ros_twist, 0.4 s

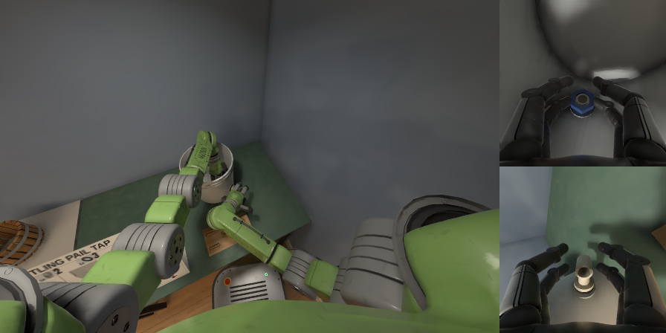R 477 -31 70, 66 -37 -66, -56 35 -75, 43, tips 18 -29 147, 18 30 147, -18 30 147, -18 -30 147. L 534 53 66, -43 -18 -89, 82 -50 -29, 27, tips 18 21 147, 18 -21 146, -18 -23 147, -18 23 147. Base. Camera 105 -11 815, 57 -9 -82, -15 -99 0

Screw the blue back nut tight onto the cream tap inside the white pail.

right_twist: {linear: {x: 0.001, y: -0.002, z: -0.003}, angular: {x: 0.03, y: 0.06, z: 0.00}}
right_gripper: {position: 0.011}
right_thumb: {thumb_x: 0.000, thumb_y: 0.031, thumb_z: -0.010}
right_index: {index_x: 0.000, index_y: -0.039, index_z: -0.012}
right_middle: {middle_x: 0.000, middle_y: -0.040, middle_z: -0.012}
right_ring: {ring_x: 0.000, ring_y: 0.041, ring_z: -0.012}
left_twist: {linear: {x: 0.000, y: 0.000, z: 0.000}, angular: {x: 0.00, y: 0.00, z: 0.00}}
left_gripper: {position: 0.027}
left_thumb: {thumb_x: 0.000, thumb_y: 0.000, thumb_z: 0.000}
left_index: {index_x: 0.000, index_y: 0.000, index_z: 0.000}
left_middle: {middle_x: 0.000, middle_y: 0.000, middle_z: 0.000}
left_ring: {ring_x: 0.000, ring_y: 0.000, ring_z: 0.000}
cmd_vel: {linear: {x: 0.000, y: 0.000}, angular: {z: 0.000}}
